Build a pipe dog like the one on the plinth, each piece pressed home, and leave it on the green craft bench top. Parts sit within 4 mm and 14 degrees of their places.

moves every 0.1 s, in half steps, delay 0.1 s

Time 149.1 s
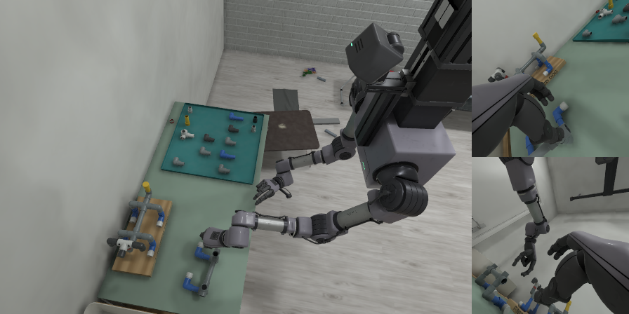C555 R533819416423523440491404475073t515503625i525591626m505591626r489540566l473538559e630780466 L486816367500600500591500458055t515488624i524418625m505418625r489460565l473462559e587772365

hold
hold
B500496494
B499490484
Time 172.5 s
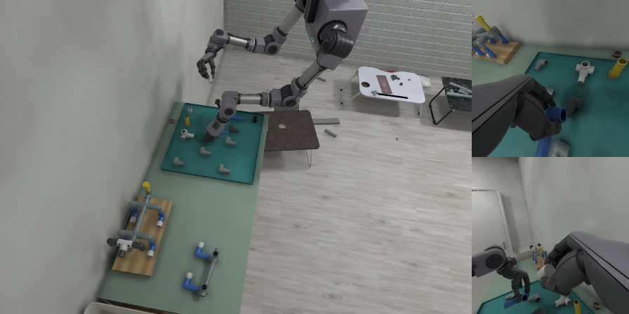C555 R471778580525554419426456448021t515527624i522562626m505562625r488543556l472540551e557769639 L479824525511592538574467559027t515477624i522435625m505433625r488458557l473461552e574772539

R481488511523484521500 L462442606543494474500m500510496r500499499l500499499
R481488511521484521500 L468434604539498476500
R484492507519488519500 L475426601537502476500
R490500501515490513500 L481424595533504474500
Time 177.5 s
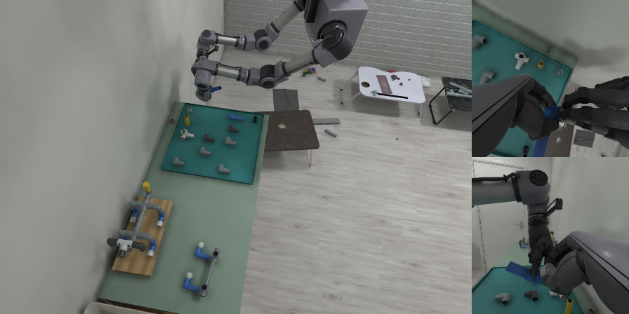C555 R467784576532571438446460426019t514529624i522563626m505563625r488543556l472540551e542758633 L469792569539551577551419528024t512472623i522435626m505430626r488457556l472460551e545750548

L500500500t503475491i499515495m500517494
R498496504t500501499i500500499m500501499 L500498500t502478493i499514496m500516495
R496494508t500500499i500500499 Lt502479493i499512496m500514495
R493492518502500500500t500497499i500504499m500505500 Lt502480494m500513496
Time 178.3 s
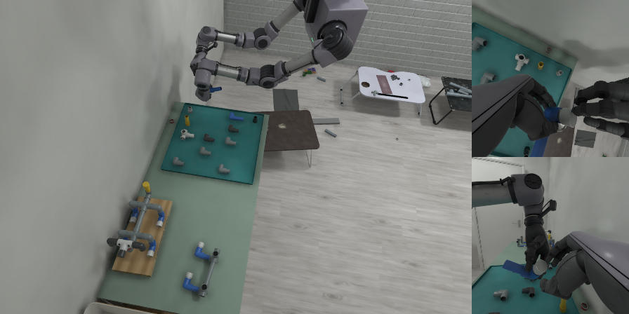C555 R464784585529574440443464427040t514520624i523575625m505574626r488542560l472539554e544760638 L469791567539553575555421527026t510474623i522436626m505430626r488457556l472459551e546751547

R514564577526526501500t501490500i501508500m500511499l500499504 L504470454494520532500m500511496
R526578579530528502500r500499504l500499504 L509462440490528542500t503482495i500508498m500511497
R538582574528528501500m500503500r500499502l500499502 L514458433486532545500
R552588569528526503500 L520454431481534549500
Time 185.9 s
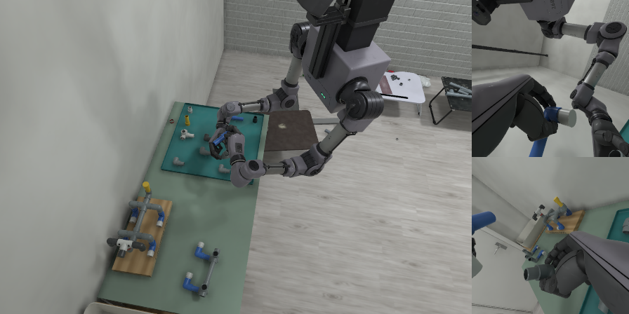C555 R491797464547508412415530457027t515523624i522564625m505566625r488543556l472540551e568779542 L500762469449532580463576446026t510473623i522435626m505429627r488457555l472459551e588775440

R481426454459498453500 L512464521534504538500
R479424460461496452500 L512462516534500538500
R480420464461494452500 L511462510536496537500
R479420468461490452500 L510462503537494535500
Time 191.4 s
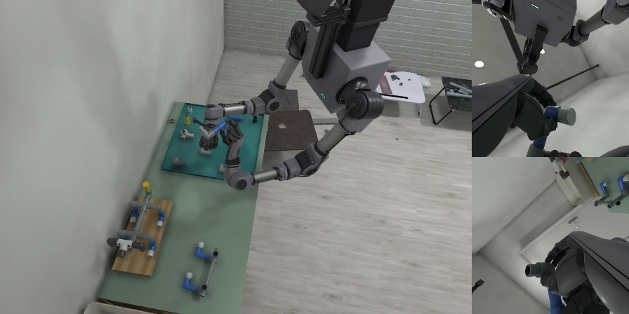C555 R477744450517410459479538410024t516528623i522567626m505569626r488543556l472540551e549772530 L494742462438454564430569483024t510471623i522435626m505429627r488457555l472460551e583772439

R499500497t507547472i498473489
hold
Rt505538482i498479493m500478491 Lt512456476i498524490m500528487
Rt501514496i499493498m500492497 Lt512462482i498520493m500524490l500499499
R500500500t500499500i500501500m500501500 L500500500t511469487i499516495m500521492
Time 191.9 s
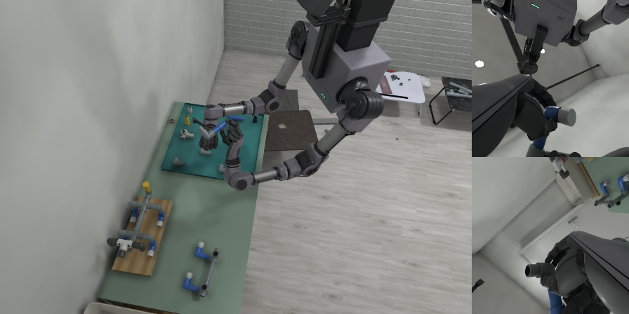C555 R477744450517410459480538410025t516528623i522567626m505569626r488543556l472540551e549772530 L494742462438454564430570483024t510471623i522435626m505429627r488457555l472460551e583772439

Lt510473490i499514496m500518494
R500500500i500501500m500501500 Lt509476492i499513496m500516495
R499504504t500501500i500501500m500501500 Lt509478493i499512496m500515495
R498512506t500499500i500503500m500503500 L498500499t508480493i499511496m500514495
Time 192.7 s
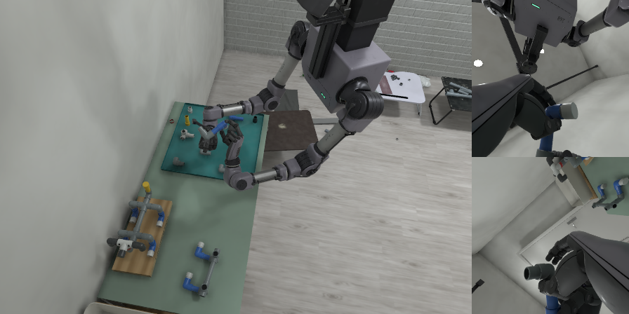C555 R476749453517410459480537410044t515518624i523576625m505578626r488542559l473539553e547772532 L494742462439456566431570482026t518472624i522433626m505430626r488457555l472459550e583772438

R497520510i501510500m500509499r500499505l500499504 L503496499472506482500t499488497i499508498m500507498
R498510506t500492500i501510500m500510499r500499504l500499504 L502496494464506474500t499487497
Rt500495501m500507500r500499503 L504494489459502466500
Rm500503500 L504488480456494460500t499487496
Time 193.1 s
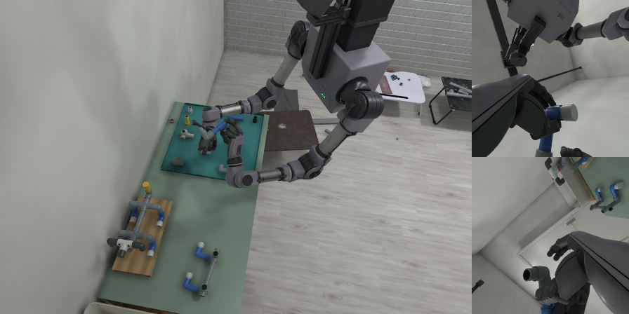C555 R475752455517410459479537410068t515505624i524588625m505589625r489540565l473538559e546772534 L494742462437482575442575469026t516474624i522434626m505430627r488457555l472459550e585773435

L505478470459484459500t499486496
Ri500501500 L507470465464478461500t500487496i500506498
L507464458472470464500
L505460451480464466500t501484496i500507498m500508498
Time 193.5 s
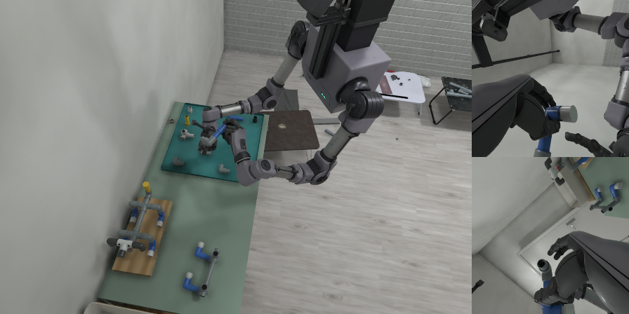C555 R475752455517410459480538410073t515503625i524590625m505590625r489540566l473538559e546772534 L495739455429524566471575441026t515474624i522434626m505430627r488457555l472459550e591774429

L497470444489462469500t500482495
L485488436495462469500i500508498m500509497
L469518427502462467500m500509497
L455542418505462464500
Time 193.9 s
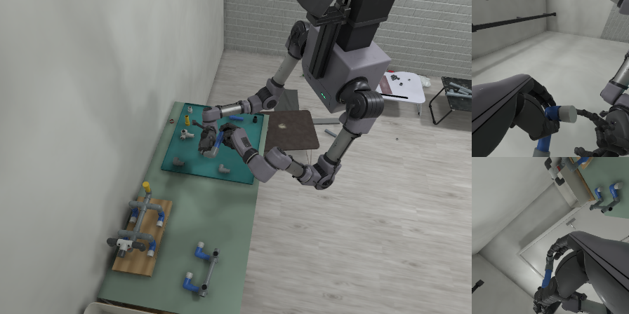C555 R475752455517410459480538410073t515503625i524591625m505590625r489540566l473538559e546772534 L492736439423549540512573433026t513473623i522434626m505430627r488457555l472459550e595773422

L449564410509462461500
L450574408509462461500
L456582404509462459500
L461584399509460459500
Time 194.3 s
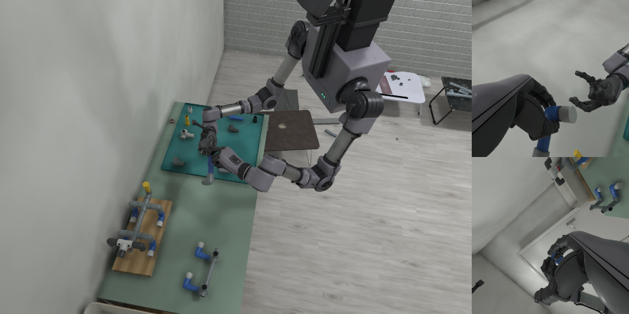C555 R475752455517410459480538410073t515503625i524591625m505590625r489540566l473538559e546772534 L483750421430566525545570444026t513473623i522434626m505430627r488457555l472459550e594772420

L472584398509458461500
L478586398509456461500
L487584397508454463500
L495586393507452465500
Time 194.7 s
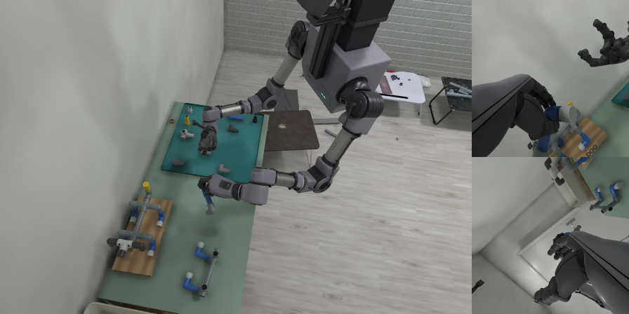C555 R475752455517410459480538410073t515503625i524591625m505590625r489540566l473538559e546772534 L479768398446583512577555469026t513473623i522434626m505429627r488457555l472459550e590770417

L505580394505452466500
L511580394503450465500
L520578393502448467500
L529576392500444468500
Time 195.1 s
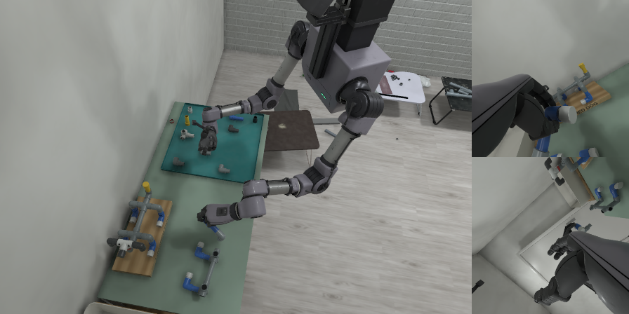C555 R475752455517410459480538410073t515503625i524591625m505590625r489540566l473538559e546772534 L481784375466594500594534502026t513473623i522434626m505429627r488457555l472459550e587768415

L537570394497446472500
L540560404493450475500
L540550414493454477500
L534538435493464483500
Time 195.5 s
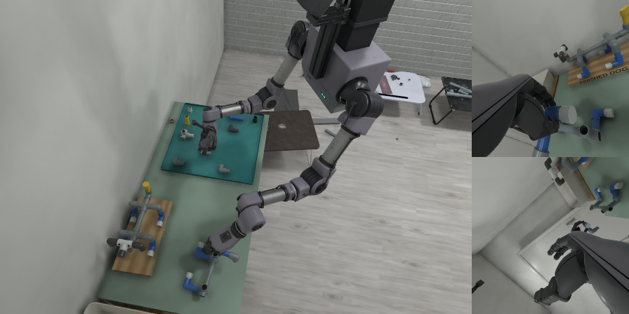C555 R475752455517410459480538410073t515503625i524591625m505590625r489540566l473538559e546772534 L490798352487598488591517538026t513473623i522434626m505429627r488457555l472459550e584765412

L524526457494476487500
L516518476497486491500
L508510490t503482495i500507499
L501506496499498497500
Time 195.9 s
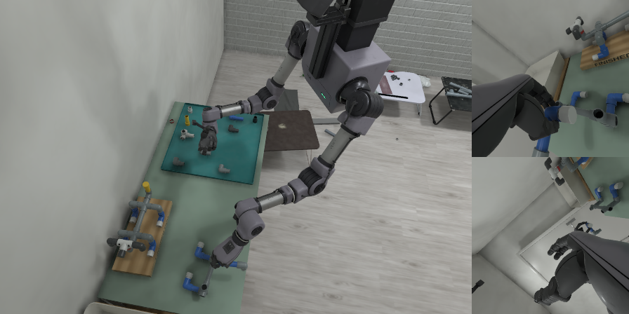C555 R475752455517410459480538410073t515503625i524591625m505590625r489540566l473538559e546772534 L495802343496599484585511552026t513473623i522434626m505429627r488457555l472459550e582763411

L500502500
hold
hold
B501501499
B507505495
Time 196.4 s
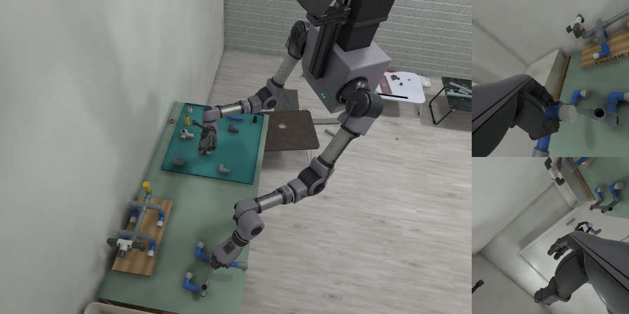C555 R475752455517410459480538410073t515503625i524591625m505590625r489540566l473538559e546772534 L495802343497599483585511552026t513473623i522434626m505429627r488457555l472459550e582763411

B519513486
B533522477
R494496494 B542528471
B545530469
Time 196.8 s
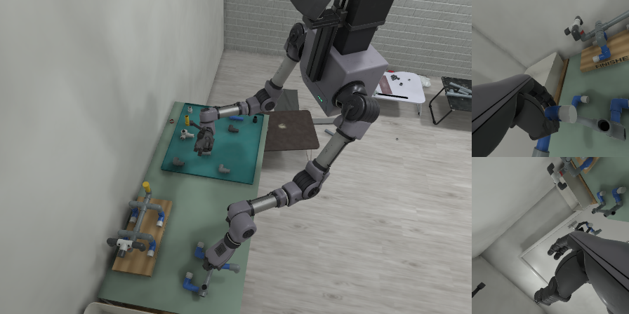C555 R466753452515410458475538411073t515503625i524591625m505590625r489540566l473538559e539772526 L480803340496599484587511548026t513473623i522434626m505429627r488457555l472459550e567763400

B540527472
B531521478
B519513486
B507505495
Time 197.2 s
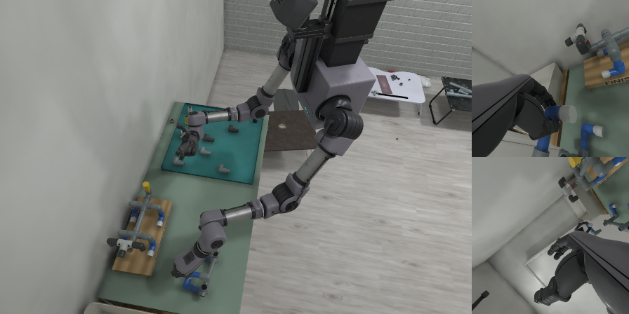C555 R452752447512410457469537413073t515503625i524591625m505590625r489540566l473538559e532772518 L458802334495599484590511541026t513473623i522434626m505429627r488457555l472459550e553763391

hold
hold
hold
L498498500
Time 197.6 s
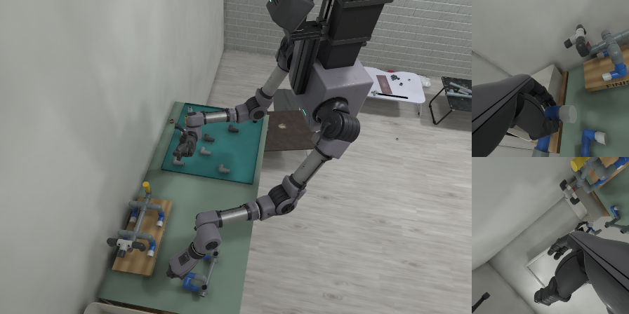C555 R450753447511410457468538413073t515503625i524591625m505590625r489540566l473538559e531772517 L456803334495599484591511541026t513473623i522434626m505429627r488457555l472459550e551763390

hold
hold
hold
L500504500
L500508500
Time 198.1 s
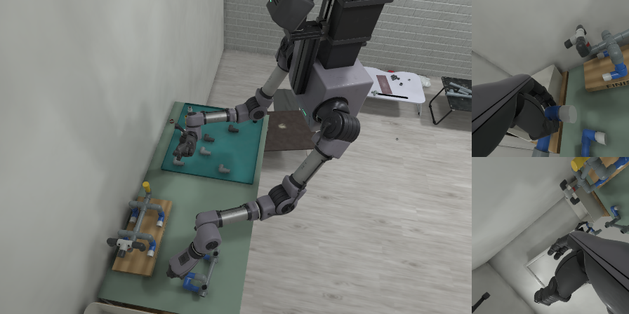C555 R450752447511410457468538413073t515503625i524591625m505590625r489540566l473538559e531772517 L455803334495599484591511541026t513473623i522434626m505429627r488457555l472459550e551763390

L498516500
L498524498
L498526498
L500526500
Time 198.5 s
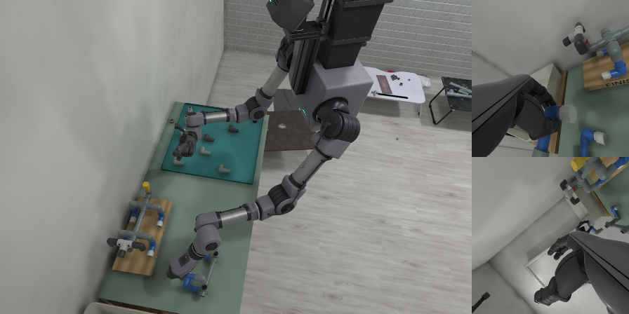C555 R450752447511410457468537413073t515503625i524591625m505590625r489540566l473538559e531772517 L455806334495599484591511541026t513473623i522434626m505429627r488457555l472459550e550763390

L500520500
L500512500
hold
hold
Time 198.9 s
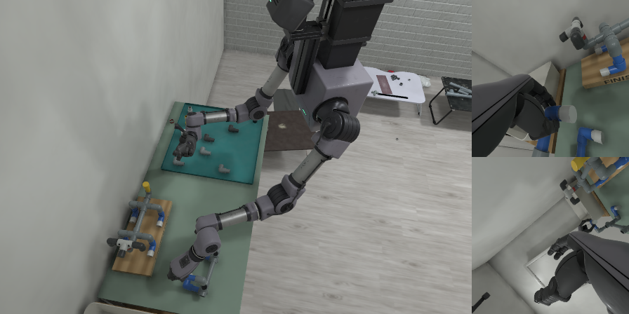C555 R450752447511410457468538413073t515503625i524591625m505590625r489540566l473538559e531772517 L455810334495599484591511541026t513473623i522434626m505429627r488457555l472459550e550763391

L500500500
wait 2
L502502498500504500500
L505506497498508500500
L507512493498512500500
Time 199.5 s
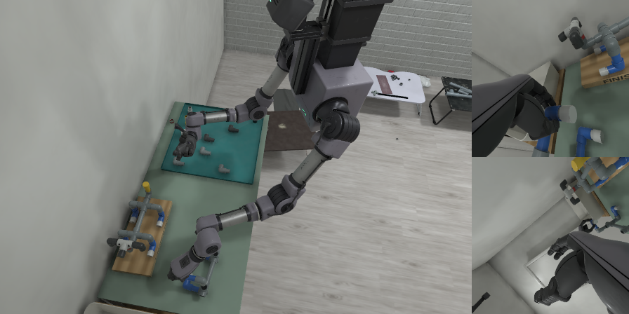C555 R450752447511410457468538413073t515503625i524591625m505590625r489540566l473538559e531772517 L455811333495599484591511539026t513473623i522434626m505429627r488457555l472459550e550763390

L507516495498512500500
L505518497
L502518500500504500500
L500516500
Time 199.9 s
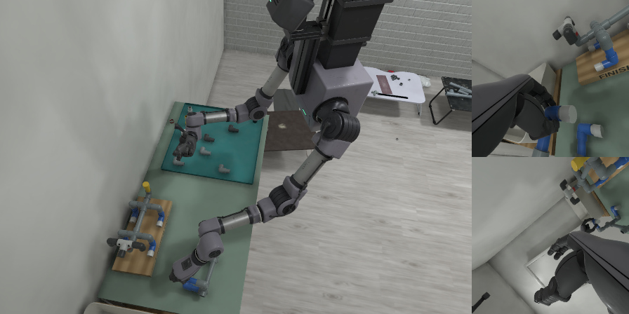C555 R450752447511410457468538413073t515503625i524591625m505590625r489540566l473538559e531772517 L457815333494598483594512533026t513473623i522434626m505429627r488457555l472459550e552764389

L500510498500500500500
L498504500
hold
hold
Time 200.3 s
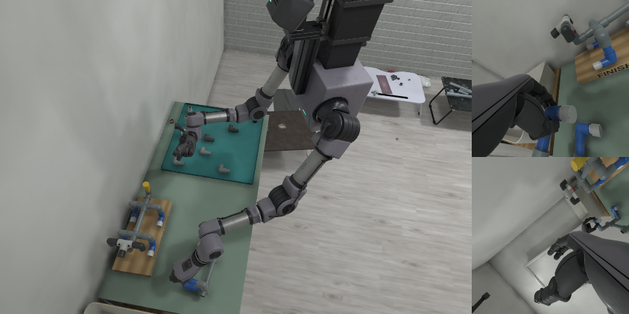C555 R450752447511410457468538413073t515503625i524591625m505590625r489540566l473538559e531772517 L457817333494598483594512532026t513473623i522434626m505429627r488457555l472459550e551764389

hold
Lt501491498i500504499m500505499
R500498500 Lt500501500i500501500m500501500
Li500499500m500499500
R500500500 Li500499500
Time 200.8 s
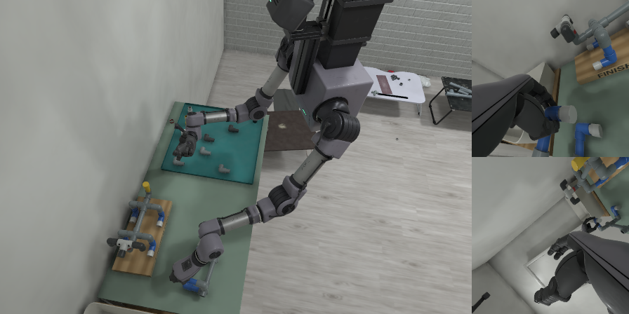C555 R450752447511410457468537413073t515503625i524591625m505590625r489540566l473538559e531772517 L457817333494598483594512532028t513474624i522433626m505429627r488457555l472459550e551763389

R500502500 L500498500t500500499i500498500m500499500
L500496500t500501500m500499500
L502486500t500505500i500495499m500495499
L504476503502496498500t501510501i501491499m500493498r500502505l500501504
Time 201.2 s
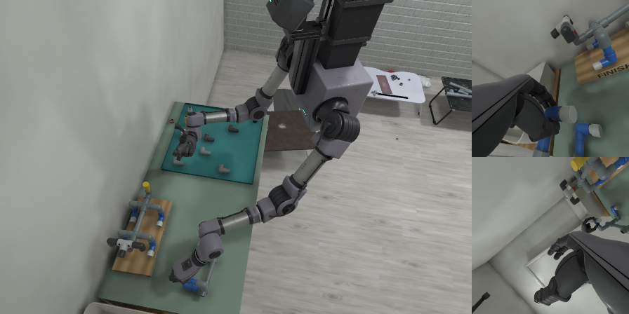C555 R450752447511410457468538413073t515503625i524591625m505590625r489540566l473538559e531772517 L457815333494598483594512532033t513476623i522431626m505426627r488457555l472459550e552764389

L510470502505488497500t501511501i501489499r500501505l501502506
L516472499507478495500t501507501i501493500m500497499r500500506l500501505
L524482492510466492500t501502500r500501506l500501504
L531492485512454490500l500501504
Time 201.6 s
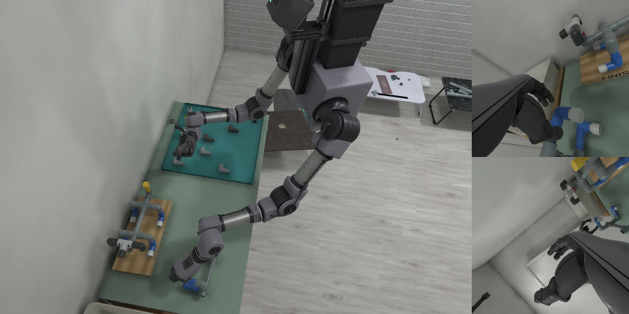C555 R450752447511410457468538413073t515503625i524591625m505590625r489540566l473538559e531772517 L460810332500599488588506547050t514486624i523421626m505420626r488458562l473461556e552764389

L532498482510448490500m500501500r500502504
L534500480508444491500l500501502
L534498480505440495500
L532494480501442496500
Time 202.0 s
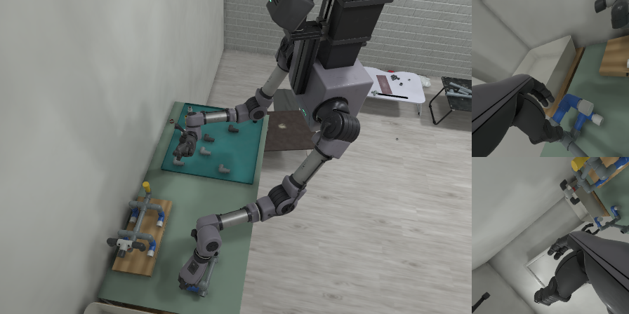C555 R450752447511410457468538413073t515503625i524591625m505590625r489540566l473538559e531772517 L468809329508600496561498579049t515485624i523421626m505421626r489460566l473462559e550763390

L528492481496446497500
L523492486496456499500
L516492491496470499500
L512494492496482499500
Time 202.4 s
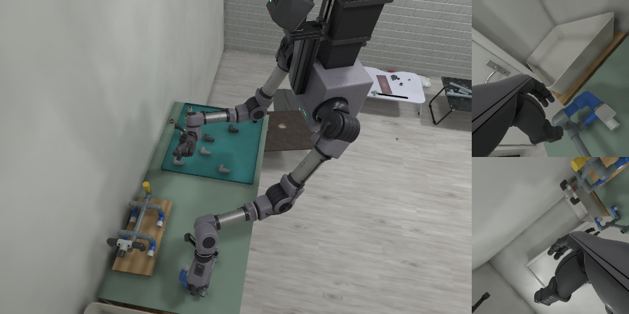C555 R450752447511410457468538413073t515503625i524591625m505590625r489540566l473538559e531772517 L473808325510599497532499595049t515485624i523421626m505421626r489460566l473462559e548762390

L505498495498490500500
hold
hold
L500504502t500498501i500502500m500502500
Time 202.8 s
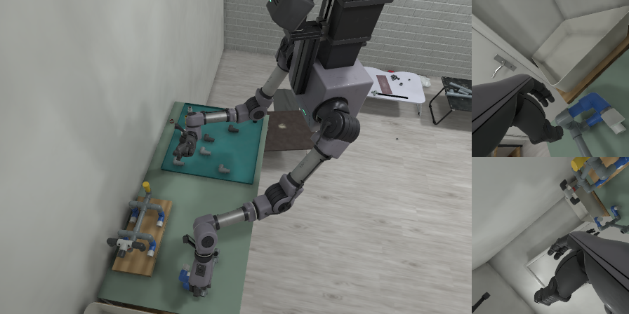C555 R450752447511410457468537413073t515503625i524591625m505590625r489540566l473538559e531772517 L474807325510599497528500596049t515485624i523421626m505421626r489460566l473462559e547762390

L502510500t500495501i500505500m500506500
L504522501498502500500t500495500i499506500
L504530499496502501500t500495500i499506500m500506500
L506538501t500495500i499506500m500506500
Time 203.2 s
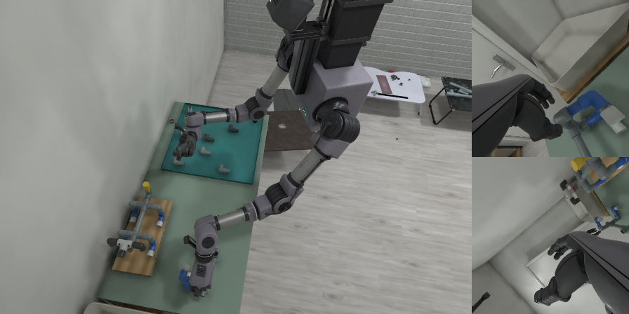C555 R450752447511410457468537413073t515503625i524591625m505590625r489540566l473538559e531772517 L474811325510599496529501596039t515481625i523426626m505427626r489460566l473462559e548762391

L506540501498500502500t500496500i499507500m500506500
L504536501496500501500t500495500i499507500m500506500
L504532501t500494500i499507500m500506500
L504522501498500502500t500494500i499507500m500506500
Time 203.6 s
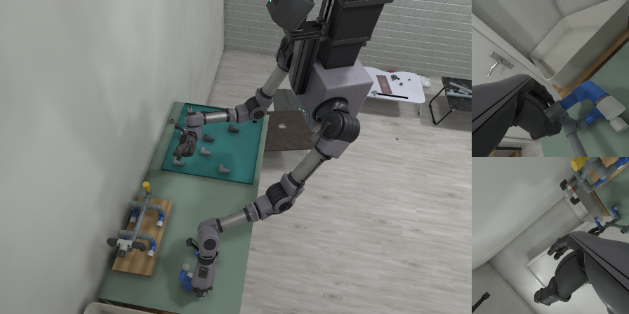C555 R450752447511410457468537413073t515503625i524591625m505590625r489540566l473538559e531772517 L475819325509599493529504596027t515476625i522434626m505434626r489460566l473462559e549763392

L502512500t500494500i499507500m500501500
Lt501489497i500506498m500505498
Lt503470488i499515494m500514493r500500498l500500498
L502504502t506454476i498523489m500523488r500500497
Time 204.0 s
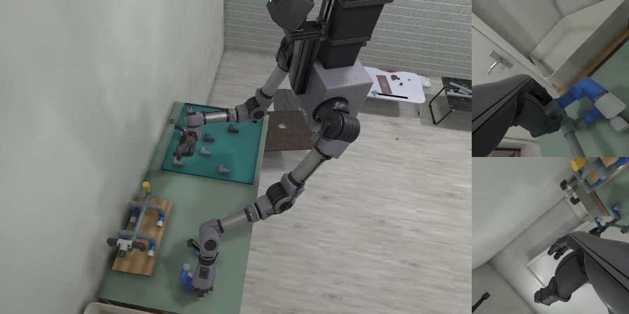C555 R450752447511410457468537413073t515503625i524591625m505590625r489540566l473538559e531772517 L476821325509599493529505596020t515472625i522437626m505436625r489460566l473462559e549764393

Lt507452472i498526487m500525486l500500497
Lt508452472i498528487m500526486r500500497
Lt508453473r500500497l500500498
Ll500500498
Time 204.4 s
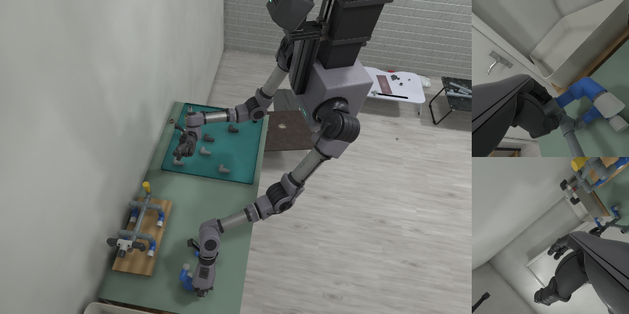C555 R450752447511410457468537413073t515503625i524591625m505590625r489540566l473538559e531772517 L476821325509599493529505596018t514470624i522438625m505436625r489460562l473462556e549764393

Lr500500497l500500498
hold
Lr500499497l500499498
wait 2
L502502500502500502500t509453472r500499498l500499498
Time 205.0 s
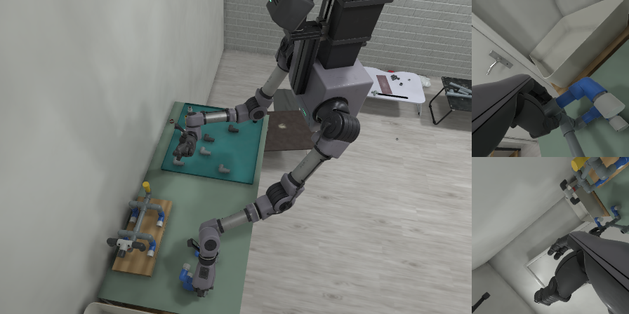C555 R450752447511410457468537413073t515503625i524591625m505590625r489540566l473538559e531772517 L476821325509599493529505596018t514470624i522438625m505436625r488459558l473461553e549764393

L502502498503500505500
L504502499507498507500
L504502499508498510500t509453473r500498499l500499499
L504502499508500510500
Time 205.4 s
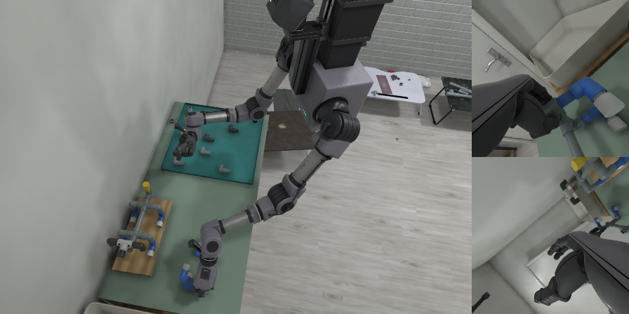C555 R450752447511410457468537413073t515503625i524591625m505590625r489540566l473538559e531772517 L476821325504600497528502596018t514470624i522437626m505436625r488458556l472460551e552765392

L504502499506500509500
L502504498505498505500
L502508500
L500510502502498500500
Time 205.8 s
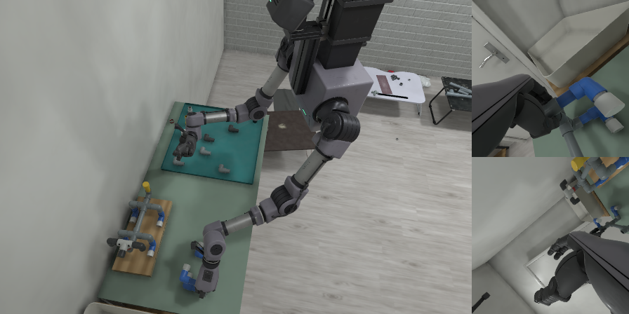C555 R450752447511410457468537413073t515503625i524591625m505590625r489540566l473538559e531772517 L476821324499600500527500596018t514470624i522438626m505436625r488457555l472460551e554765390

L502514502
L502514502500498500500
hold
hold
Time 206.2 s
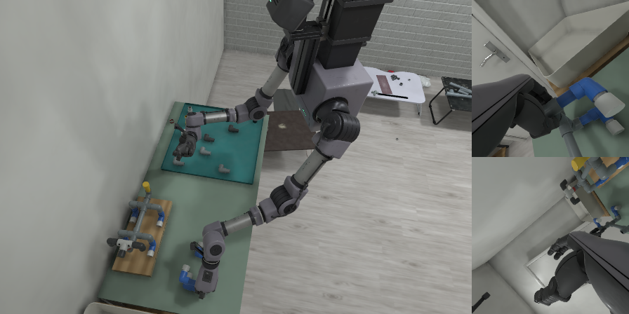C555 R450752446511410457468537413073t515503625i524591625m505590625r489540566l473538559e531772517 L476821324499600500526501597018t514470624i522438625m505436625r488457555l472460551e553765390

hold
hold
L503510505
L503508505502502500500
L503508505500504500500
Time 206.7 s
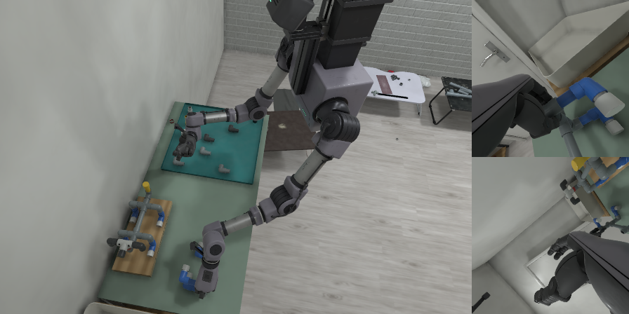C555 R450752447511410457468537413073t515503625i524591625m505590625r489540566l473538559e531772517 L476821324499600500526500596018t514470624i522438626m505436625r488457555l472460551e553765390

L504510503500506500500
hold
L504514503
hold
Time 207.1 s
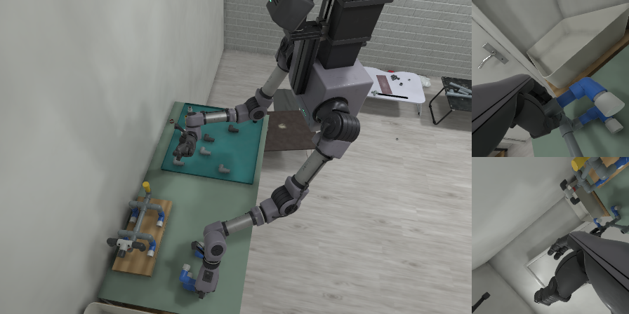C555 R450752447511410457468537413073t515503625i524591625m505590625r489540566l473538559e531772517 L476821324499600500529501596018t514470624i522438625m505436625r488457555l472460551e554766390

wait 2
L505516505
L505518505
L505520505
L507520505
hold
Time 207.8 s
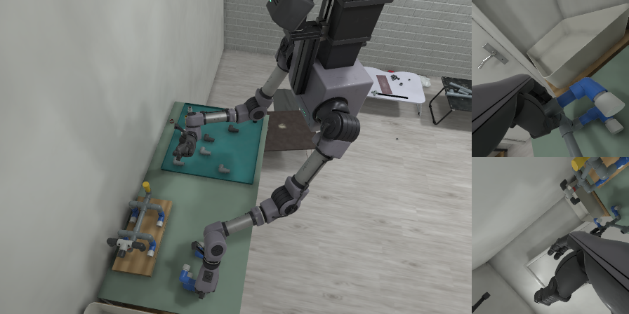C555 R450752446511410457468537413073t515503625i524591625m505590625r489540566l473538559e531772517 L476821324498600500529501596018t514470624i522438625m505436625r488457555l472460551e554766390

hold
L505520507
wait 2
L507524507
L507526507
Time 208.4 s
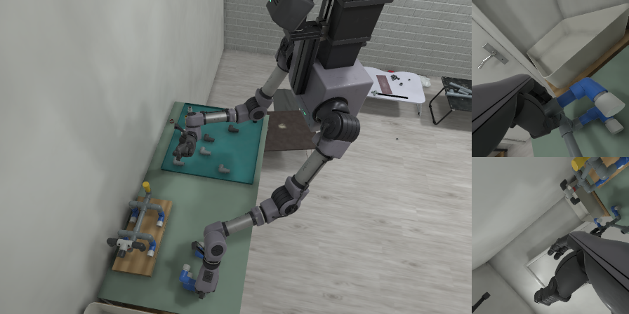C555 R450752446511410457468537413073t515503625i524591625m505590625r489540566l473538559e531772517 L476821324498600499529501596018t514470624i522438625m505436625r488457555l472460551e555766390

L509530508502498498500
L510532510
hold
hold
